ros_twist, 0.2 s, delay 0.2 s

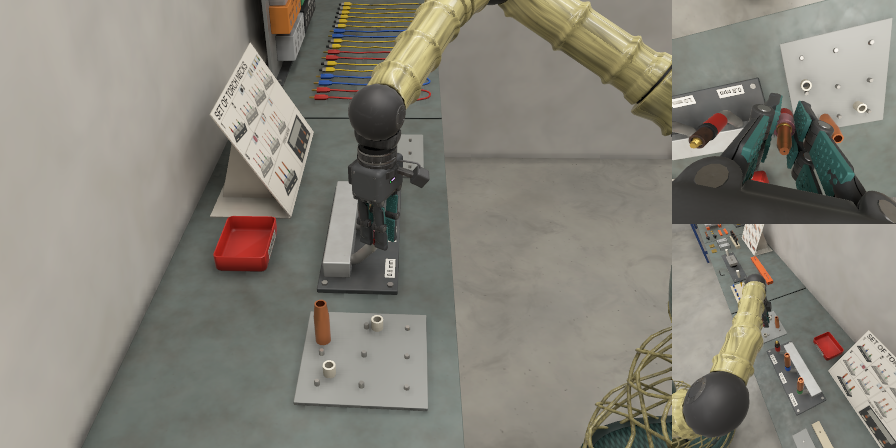R 729 -73 189, 0 0 -100, 61 80 0, 17. Base. Camera 825 869 879, -2 -82 -58, -100 6 -5

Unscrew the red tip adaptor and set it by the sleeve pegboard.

twist: {linear: {x: 0.003, y: 0.186, z: -0.177}, angular: {x: 0.01, y: 0.04, z: -1.58}}
gripper: {position: 0.000}
cmd_vel: {linear: {x: 0.000, y: 0.000}, angular: {z: 0.00}}
